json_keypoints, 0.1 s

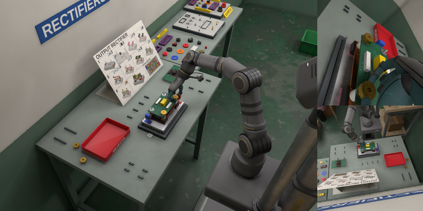R 476 -116 101, -1 -1 -100, 47 88 -1, 11, tips 11 22 91, 17 54 92, 5 37 58. Base. Camera 65 777 1032, 35 -62 -71, -87 -49 0
{"arm": {"points": [477.4, -114.8, 221.2, 469.1, -129.3, 101.3, 483.7, -101.9, 101.0], "thumb": [11.3, 21.8, 90.5], "index": [17.4, 54.1, 91.6], "middle": [5.4, 36.6, 57.6]}, "base": [0.0, 0.0, 0.000]}

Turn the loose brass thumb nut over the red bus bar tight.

{"arm": {"points": [475.4, -116.5, 221.1, 465.1, -120.8, 101.2, 483.2, -112.3, 101.0], "thumb": [16.9, 40.9, 81.2], "index": [18.2, 36.2, 80.7], "middle": [5.4, 36.6, 55.6]}, "base": [-0.2, 0.0, 0.000]}
